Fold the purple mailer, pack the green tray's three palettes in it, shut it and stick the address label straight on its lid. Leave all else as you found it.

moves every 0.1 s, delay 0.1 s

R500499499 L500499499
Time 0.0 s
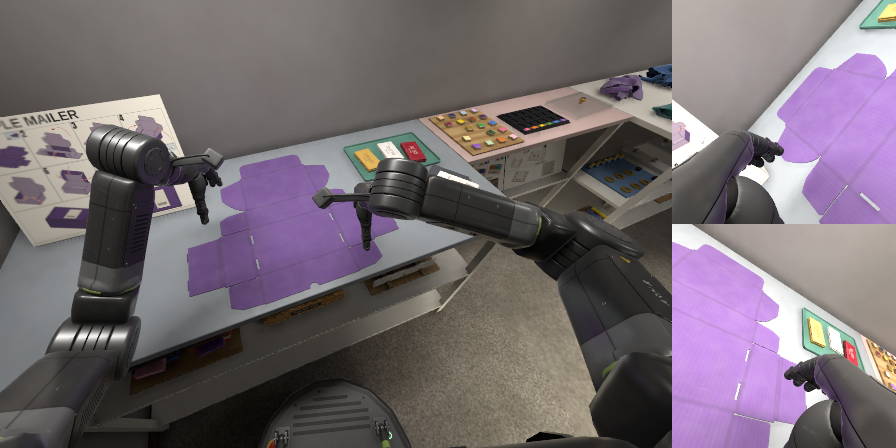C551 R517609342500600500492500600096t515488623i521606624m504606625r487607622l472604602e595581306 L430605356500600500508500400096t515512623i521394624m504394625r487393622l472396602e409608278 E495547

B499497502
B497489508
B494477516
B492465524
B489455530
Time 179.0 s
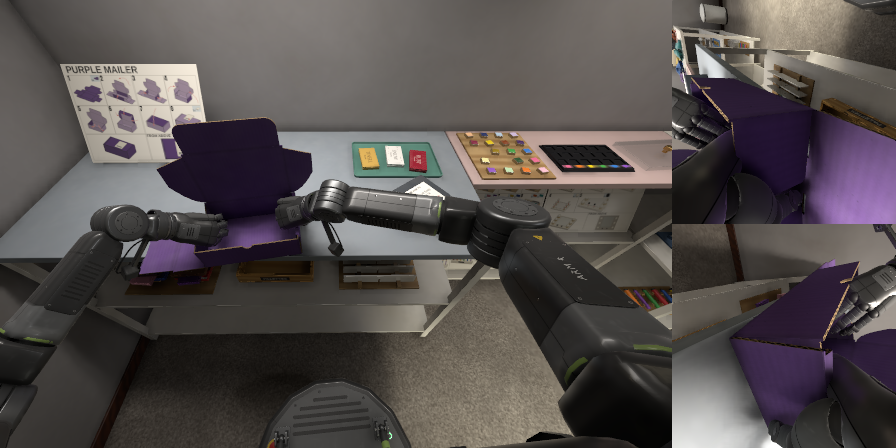C551 R474635369497573568403515479006t515536624i521557625m504556624r487555622l472556609e569581316 L420636358490570571404473512000t519459624i520445626m505449623r488449621l473450609e385603256 E495547

R501516501t501513496i499494498
hold
R502515501
hold
hold
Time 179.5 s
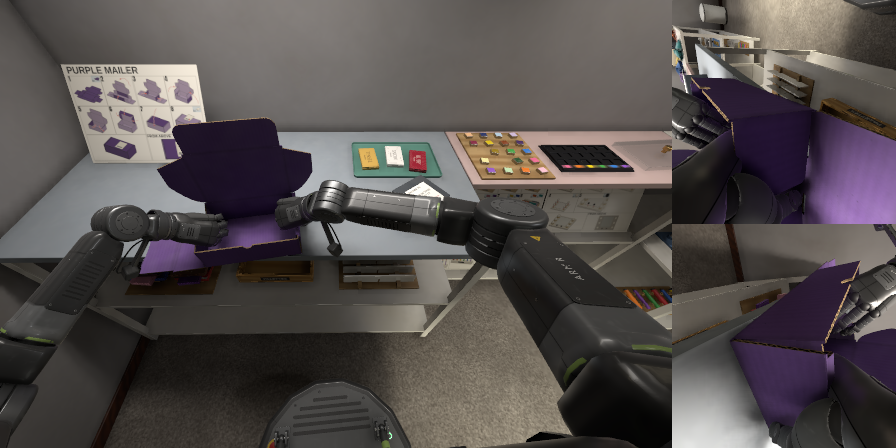C551 R474636369497574568403515479006t514535624i520556624m504556624r487554622l472556609e569582316 L420636358490570571404473512000t519460624i520445626m505449623r488449621l473450609e385603256 E495547

R502516501504499500500
R502518501506499501500
R503519501508499501500
R503521501508499501500
hold
hold
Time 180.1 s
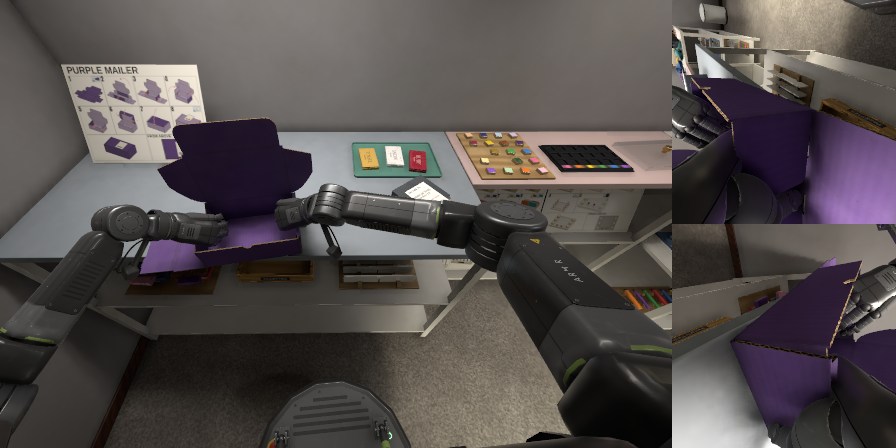C551 R474636370497571570403515481006t515534624i520555624m504556624r487554622l472556609e569583316 L420636358490569571404473512000t519460624i520445626m505449623r488449621l473450609e385603257 E495547

hold
R504520501t502518494i500495498m500499500 Lt498483494i500511496r500501500
R505518502t504527489i500490496m500497499 Lt499484494i500510496m500501500
R505516502t504530487i500489495m500496498 L499512498t499495498i500504499
R505515502 L499510498499500501500t500501500i500499500m500499500r500499500l500499500
R505515501i499488495 L500507499t500502500m500498500r500497500l500498500
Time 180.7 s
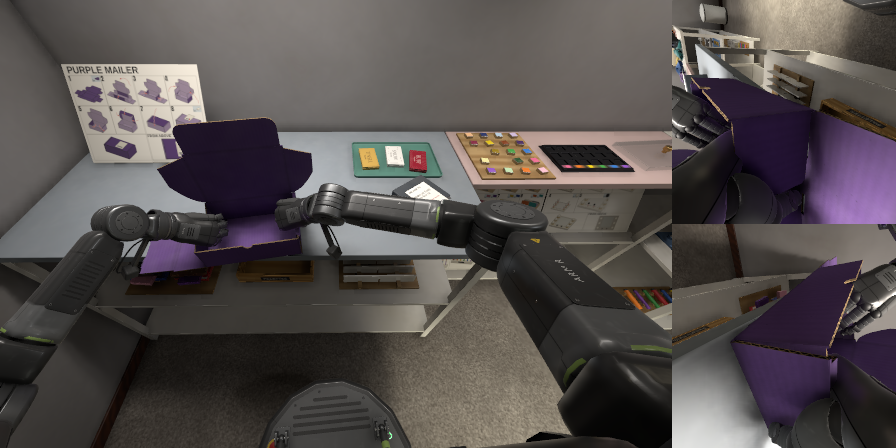C551 R474636369498571570403516481004t515535624i521555624m504554623r487554622l472556609e569583316 L420636358490570571404473512000t519459624i519445626m505450623r488450621l473450609e385603257 E495547

R505515501 L500504499500500500500t500499500i501500500m500499500r500499500l500499500
L500501499t500499500i501499500m500499500r500499500l500499500
Ri500488495 L500499499499499499500t499501499i501496500m500497500r500497500l500498500
L499496498496496497500t497509500i501489500m500490501r500492500l499489500
L499494496493493496500t496504500i501495500m500496502r500494500l500494500
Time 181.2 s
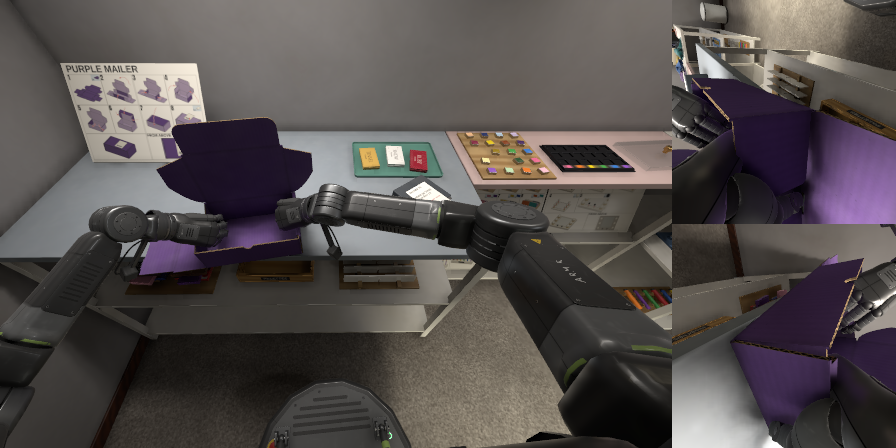C551 R475636369498571570403516481004t515536624i520555624m504555623r487554622l472556609e570583315 L420636357489570570404474512001t520462624i520444626m505448623r488448621l473448609e385602255 E495547

R505515501506498501500 L499493495491491495500t496508500i501490500m500492502r500491500l498489500
L499493494489490494500t498503500i501497500l500493500
L498493492486489493500t499506500i500496500m500492500r500492501l500491500
L499493490483489493500t499502500i500501500m500496500r500496501l501496500
L499493488481488492500t499502500i500499500m500496500r500497500l500497500
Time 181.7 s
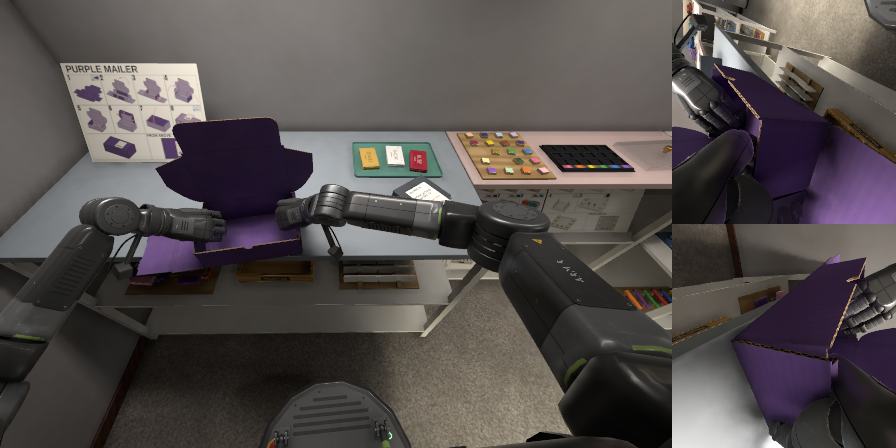C551 R474636369497571571403515480004t515536624i520556624m504555623r487554622l472556609e570583315 L419633353487583553401485499021t516471624i521434625m505436625r488435621l473433609e384600257 E495547

L500493488480488492500
L500493489482488493500t500501500i500499500r500499500
L500495491485490494500t500497500i500503500m500502500r500503500l500503500
L500497494491494496500t500495500i500505500m500504500r500504500l500505500
Li500505500r500505500
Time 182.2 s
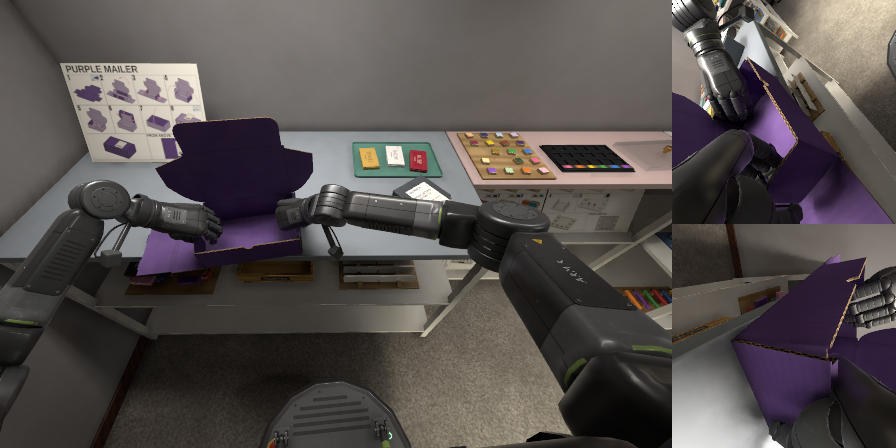C551 R474636369496571571403515480004t515537624i520556624m504555623r487554622l472556609e570583315 L419630346490596525402495483022t515471624i521435625m505434625r488435622l472433609e384598260 E495547

Lt500496500i500505500m499504500r500505500l500505500
Lt500496500i500505500m499504500r500505500l500504500
Li500506500m500504500r500505500l500504500
Lt500496500i500506500m500505500r500505500l500505500
Lt500496500i500506500m500505500r500505500
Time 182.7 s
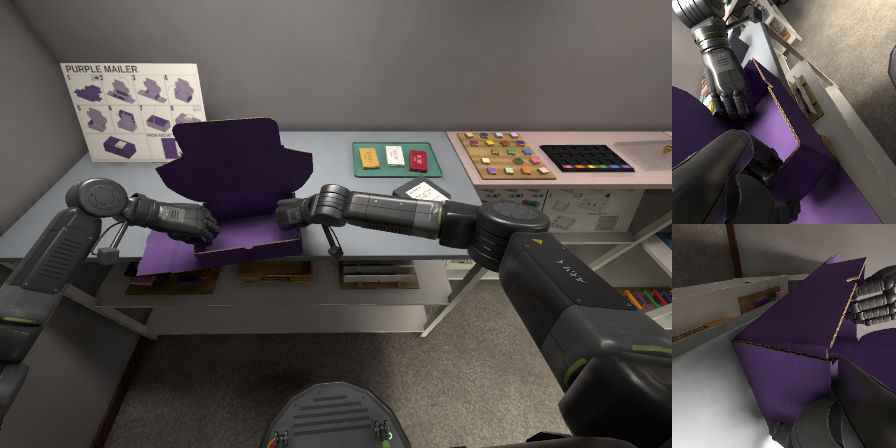C551 R474636369496571571403515480004t515537624i520556624m504555623r487554622l472556609e570583315 L419630346491597524402495482008t515465624i521443626m504441625r488442622l473440609e384598261 E495547

Lt500496500i500506500m500505500r500505500l500505500
Lt500496500m500505500r500505500l500505500
Lt500501500i500502499m500505500r500503500
L501500501t500493498i499506498m500500499r500505500l500505500
Lt501482493i499511495m500502498l500504500
